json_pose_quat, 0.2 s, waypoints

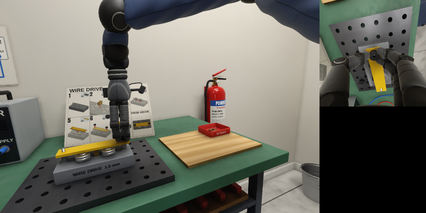R 603 -580 95, 1 0 -100, -26 97 0, 17, tips 0 -19 175, 15 20 177, -15 20 178. Base. Camera 408 -115 266, 14 -97 -18, -99 -13 -6
{"arm": {"position": [0.603, -0.580, 0.095], "rotation": [0.004, -0.131, 0.991, 0.001], "gripper": 0.017, "thumb": [0.000, -0.019, 0.175], "index": [0.015, 0.020, 0.177], "middle": [-0.015, 0.020, 0.178]}, "base": [0.000, 0.000, 0.000]}

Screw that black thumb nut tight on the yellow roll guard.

{"arm": {"position": [0.601, -0.580, 0.097], "rotation": [0.004, 0.078, 0.997, 0.001], "gripper": 0.003, "thumb": [0.000, 0.008, 0.161], "index": [0.015, -0.001, 0.168], "middle": [-0.015, -0.003, 0.168]}}
